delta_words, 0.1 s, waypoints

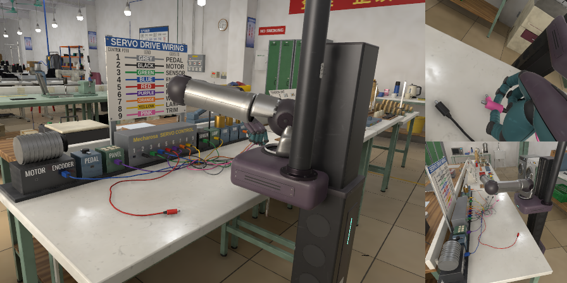R 205 326 1232, 7 98 16, 67 7 -74, 2, tips 18 34 106, 20 57 108, 7 45 63, -10 43 56, -22 42 51. Base. Camera 403, 1 25 97, 100 -4 0

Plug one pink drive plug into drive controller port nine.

R left 43 up 6 away 5 tipaway 2 ccw 20 tipleft 3 close 1t501506497i500492496m500500500r500500500l500500500 B500500500
